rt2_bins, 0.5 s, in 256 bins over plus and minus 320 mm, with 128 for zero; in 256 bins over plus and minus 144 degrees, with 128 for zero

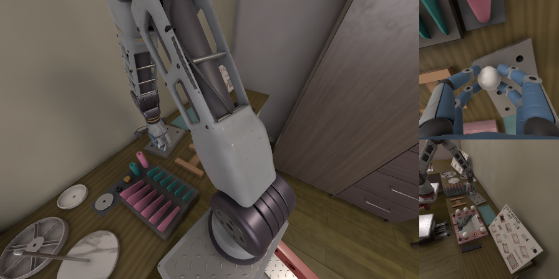R 787 -34 61, -1 0 -100, 100 3 -1, 28, tips 18 -22 146, 18 22 146, -18 21 147, -18 -22 146. Base. Camera 296 132 571, 49 -50 -72, -71 -70 0

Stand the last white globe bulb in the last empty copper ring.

0 128 128 132 128 128 128 236 128 129 128 128 127 127 128 127 128 128 129 128 128 128 128
